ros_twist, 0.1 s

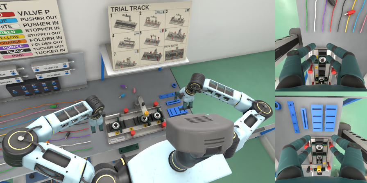R 375 -286 176, 0 1 -100, -100 -2 0, 52, tips 18 -34 131, 19 34 131, -19 34 131, -19 -34 131. L 375 209 150, 0 0 -100, 100 1 0, 27, tips 19 21 131, 19 -22 131, -19 -21 131, -19 21 131. Base. Camera -2 256 1107, 46 -29 -84, -30 -94 15

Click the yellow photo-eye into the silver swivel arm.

right_twist: {linear: {x: 0.000, y: 0.003, z: 0.004}, angular: {x: 0.00, y: 0.00, z: 0.00}}
right_gripper: {position: 0.050}
right_thumb: {thumb_x: 0.000, thumb_y: 0.000, thumb_z: 0.000}
right_index: {index_x: 0.000, index_y: 0.000, index_z: 0.000}
right_middle: {middle_x: 0.000, middle_y: 0.000, middle_z: 0.000}
right_ring: {ring_x: 0.000, ring_y: 0.000, ring_z: 0.000}
left_twist: {linear: {x: 0.000, y: 0.000, z: 0.000}, angular: {x: 0.00, y: 0.00, z: 0.00}}
left_gripper: {position: 0.026}
left_thumb: {thumb_x: 0.000, thumb_y: 0.000, thumb_z: 0.000}
left_index: {index_x: 0.000, index_y: 0.000, index_z: 0.000}
left_middle: {middle_x: 0.000, middle_y: 0.000, middle_z: 0.000}
left_ring: {ring_x: 0.000, ring_y: 0.000, ring_z: 0.000}
cmd_vel: {linear: {x: 0.000, y: 0.000}, angular: {z: 0.00}}
